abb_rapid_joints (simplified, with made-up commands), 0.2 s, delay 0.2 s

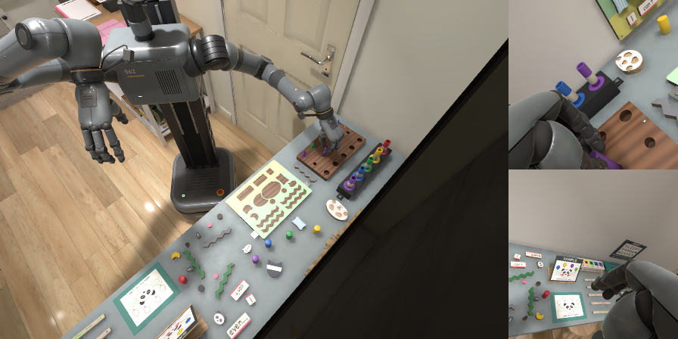R joints 109 52 -58 91 -97 100 -118, 498 2 462, 0 0 -100, 100 0 0, 96, tips 17 -13 122, 29 106 123, 6 107 125, -18 107 121. L joints -35 39 41 119 44 -69 17, 310 637 85, 0 1 -100, -83 -56 0, 7, tips 17 -34 124, 24 -57 125, 6 -57 125, -13 -40 67. Torso joints 629. Base. Camera 935 311 967, -53 2 -85, 8 100 -3
T_ROB_R: MoveAbsJ [109.0,52.5,-58.0,91.3,-97.0,99.8,-118.3], v10, fine, tool0;
T_ROB_R: g_MoveTo 96.0;
T_ROB_R: Set_thumb [16.8,-12.7,121.9];
T_ROB_R: Set_index [29.1,106.0,123.5];
T_ROB_R: Set_middle [5.6,107.0,124.6];
T_ROB_R: Set_ring [-18.0,106.8,121.1];
T_ROB_L: MoveAbsJ [-35.2,38.7,41.3,118.8,43.8,-69.3,16.6], v10, fine, tool0;
T_ROB_L: g_MoveTo 6.9;
T_ROB_L: Set_thumb [17.0,-33.6,124.0];
T_ROB_L: Set_index [24.3,-56.7,125.2];
T_ROB_L: Set_middle [5.6,-57.1,125.1];
T_ROB_L: Set_ring [-13.1,-40.0,67.1];
Set_torso [628.6];
Set_base [0.0,0.0,0.0];

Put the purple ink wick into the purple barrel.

T_ROB_R: MoveAbsJ [109.0,52.5,-58.0,91.4,-97.0,99.7,-118.3], v10, fine, tool0;
T_ROB_L: MoveAbsJ [-35.3,39.3,42.3,119.4,44.6,-70.5,16.9], v40, fine, tool0;
T_ROB_L: g_MoveTo 0.0;
T_ROB_L: Set_thumb [16.9,-39.5,122.2];
T_ROB_L: Set_index [24.3,-52.7,123.9];
T_ROB_L: Set_middle [5.6,-55.1,124.1];
T_ROB_L: Set_ring [-13.1,-40.0,64.1];
Set_base [0.3,0.0,0.0];
